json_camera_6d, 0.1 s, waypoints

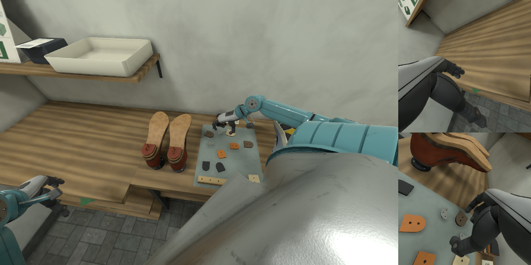R 125 -7 700, -1 66 75, -94 -26 22, 42, tips 15 8 118, 15 85 119, 6 44 74. L -426 200 410, 0 65 76, 67 56 -48, 96, tips 15 12 123, 21 -106 124, 4 -106 125. Base. Head -42 49. Camera 628, 0 -65 -76
{"right": {"position": [0.125, -0.007, 0.700], "rotation": [-0.341, 0.703, -0.624, -0.940, -0.260, 0.222], "gripper": 0.042, "thumb": [0.015, 0.008, 0.118], "index": [0.015, 0.085, 0.119], "middle": [0.006, 0.044, 0.074]}, "left": {"position": [-0.426, 0.200, 0.410], "rotation": [0.739, -0.511, 0.439, 0.674, 0.560, -0.482], "gripper": 0.096, "thumb": [0.015, 0.012, 0.123], "index": [0.021, -0.106, 0.124], "middle": [0.004, -0.106, 0.125]}, "base": [0.000, 0.000, 0.000], "head": [-0.739, 0.859]}

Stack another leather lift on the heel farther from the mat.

{"right": {"position": [0.192, -0.018, 0.788], "rotation": [-0.405, 0.693, -0.597, -0.914, -0.304, 0.267], "gripper": 0.042, "thumb": [0.014, 0.007, 0.118], "index": [0.015, 0.085, 0.120], "middle": [0.006, 0.044, 0.074]}, "left": {"position": [-0.426, 0.200, 0.411], "rotation": [0.739, -0.510, 0.440, 0.674, 0.560, -0.483], "gripper": 0.096, "thumb": [0.015, 0.012, 0.123], "index": [0.021, -0.106, 0.124], "middle": [0.004, -0.106, 0.125]}, "base": [0.000, 0.000, 0.000], "head": [-0.737, 0.859]}
